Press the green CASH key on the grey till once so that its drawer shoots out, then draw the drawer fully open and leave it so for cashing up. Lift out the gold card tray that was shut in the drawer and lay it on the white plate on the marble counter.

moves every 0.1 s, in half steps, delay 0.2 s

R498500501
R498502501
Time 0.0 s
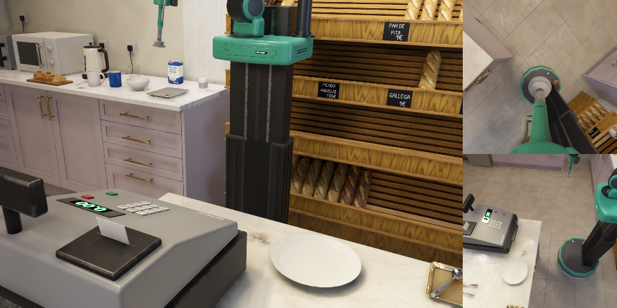C521 R440542597487599505460491591040e502433634

R498508501e500510500
R499518503e501520502
R499528503e501528502
R498534501e500536500
R500542500e500542500
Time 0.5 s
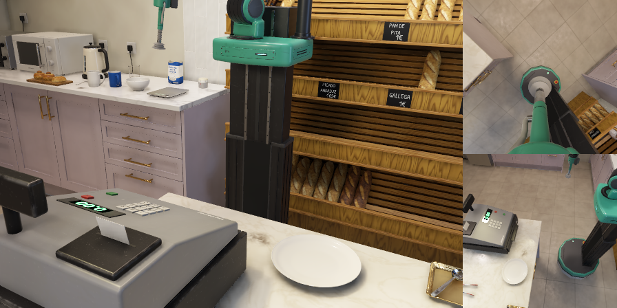C521 R440545597487599505460491591040e502436634

R500550500e497544499
R498552501e497542497
R498548501e497542497
R499542503e500542500
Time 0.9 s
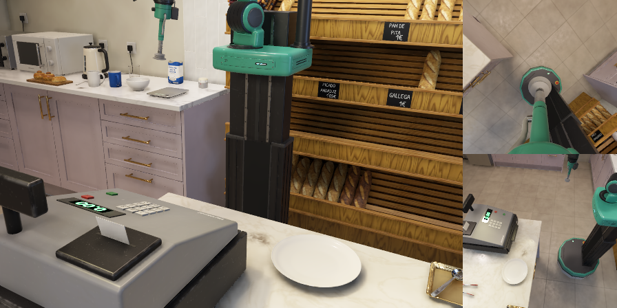C521 R440555597487599505460491591040e502446634

R499540503e501542502
R499540503e500542500
R498538501e500540500
R498538501e501540502
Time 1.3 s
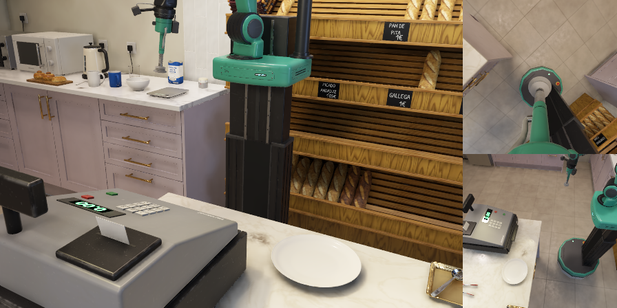C521 R440564597487599505460491591040e502455634

R498540501e500542500
R500542500e500542500
R500540500e500540500
R499538503e501540502
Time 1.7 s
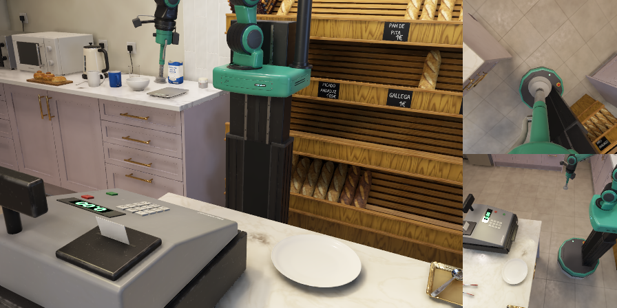C521 R440572597487599505460491591040e502462634

R499540503e500540500
R498540501e500540500
R498540501e500540500
R498540501e500540500
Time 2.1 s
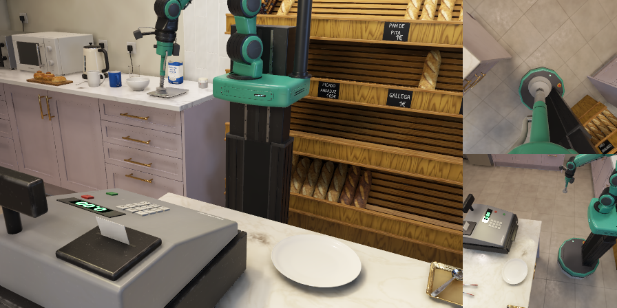C521 R440581597487599505460491591040e502470634

R500540500e500540500
R500538500e501540502
R499540503e501540502
R499538503e500540500
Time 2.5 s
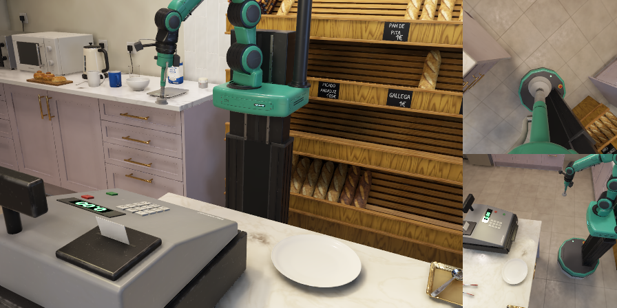C521 R440591597487599505460491591040e502481634

R498540501e500540500
R498540501e500540500
R498538501e501540502
R498532501e503540503
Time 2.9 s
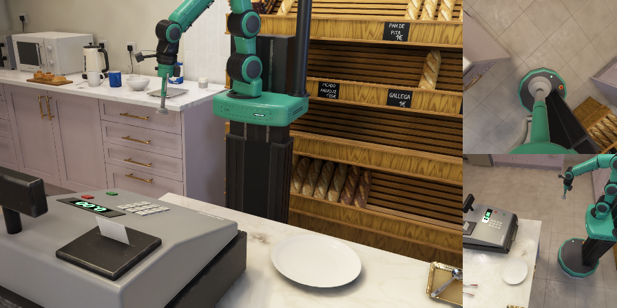C521 R440600597487599505460491591040e502490634

R500524500e506536504
R500514500e503522503
hold
hold
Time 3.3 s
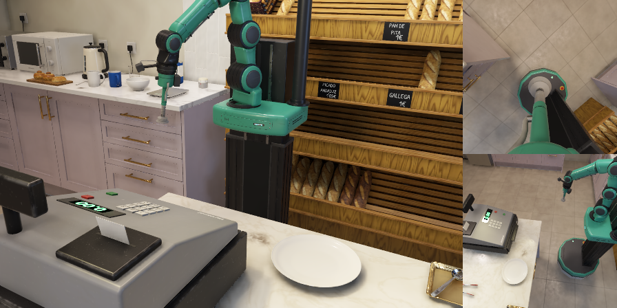C521 R440606597487599505460491591040e503498635

hold
hold
R499502503
R499502498
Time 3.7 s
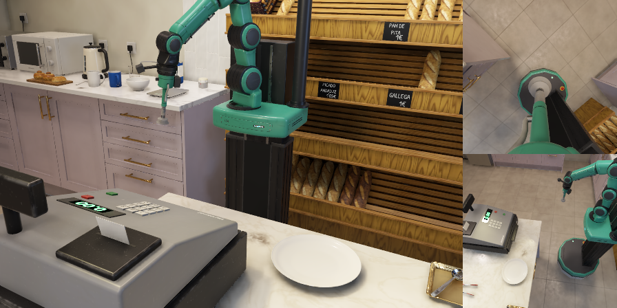C521 R440606597487599505460491591040e502497635

R498498477494494502500
R495494453488486502500
R494492427482478505500
R492490407479474506500
R493490398478474509500
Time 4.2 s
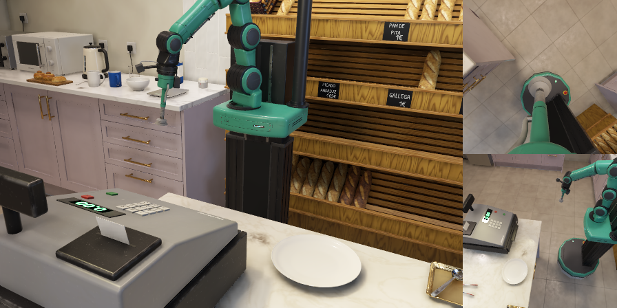C521 R439605587485599496452497588040e502498634

R494488393481476512500
R494488393482480513500
R492488394482482513500
R492488396483482513500
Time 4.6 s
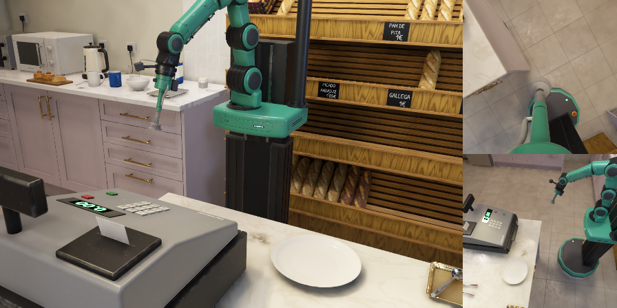C521 R438603564479596479437503578040e499499629

R492488396483484513500
R492488394482486513500
R492488394482486513500
R492488396481486512500
